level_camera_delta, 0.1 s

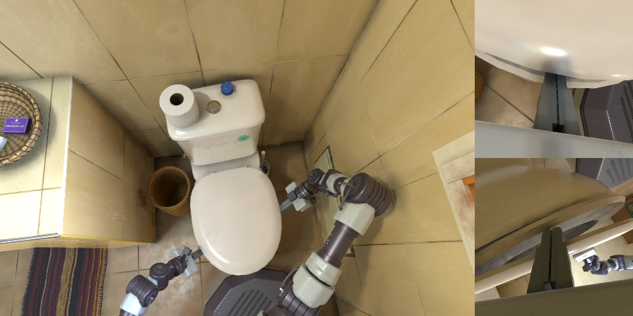R 143 1212 156, -64 63 -43, 33 -28 -90, 0. L -159 1226 4, 63 66 41, 55 -1 -83, 0. Camera 1633, -2 95 31, 100 2 0

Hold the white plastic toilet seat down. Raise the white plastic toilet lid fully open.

R492472502502501502501 L501503501500500500500
